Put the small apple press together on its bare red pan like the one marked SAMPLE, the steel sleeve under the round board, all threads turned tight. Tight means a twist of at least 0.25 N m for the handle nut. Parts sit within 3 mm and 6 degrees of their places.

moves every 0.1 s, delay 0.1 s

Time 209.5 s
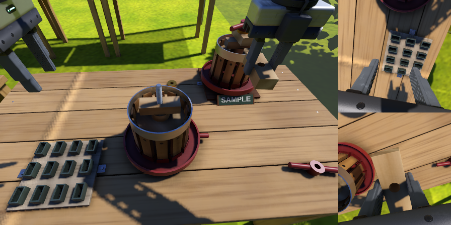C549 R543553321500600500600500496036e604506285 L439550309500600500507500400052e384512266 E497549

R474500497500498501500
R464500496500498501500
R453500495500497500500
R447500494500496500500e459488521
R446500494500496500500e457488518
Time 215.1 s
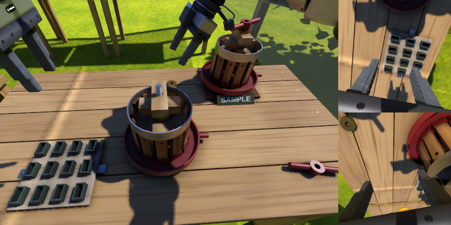C549 R505569362448585495518505402076e573520306 L439550309500600500507500400052e384512266 E497549

R501522511501518507500
R502522511502517507500
R502521511502517507500
R502521511501518507500
R502521511501518507500
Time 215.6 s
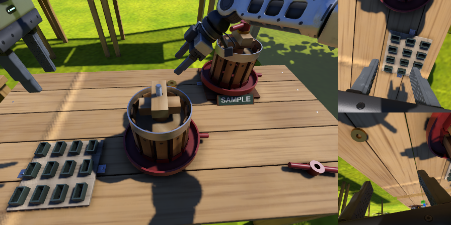C549 R505581368438577516484508402076e582527304 L439550309500600500507500400052e384512266 E497549

R502521511502517507500e510507496
R503522511502517507500
R502521512501518507500
R503521512501518507500
R503521511502518507500
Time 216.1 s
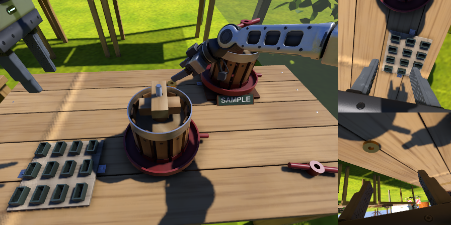C549 R506592374437569536456506411076e586531302 L439550309500600500507500400052e384512266 E497549

R504521511502518507500
R503521511502518507500e486489506 Le500501500
R503521511501517507500e474480509
R504521511501514506500e471486510
R506520512501512504500e477497507
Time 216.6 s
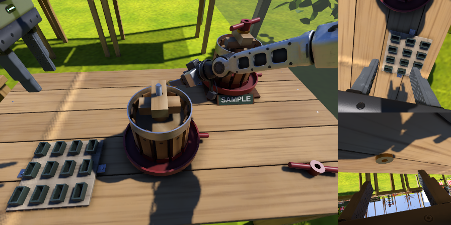C549 R508603380443560556430501429076e577526305 L439549309500600500507500400052e384512266 E497549

R504513507501507502500e487502504
R501505503e494502502
Re499500500
hold
hold
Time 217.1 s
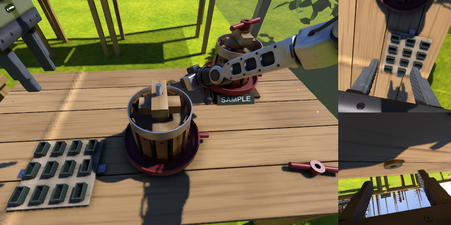C549 R509606382446559560426500433076e574527306 L439549309500600500507500400052e384512266 E497549

R494506506
R488511513
R485515515
R486514515
R487514514
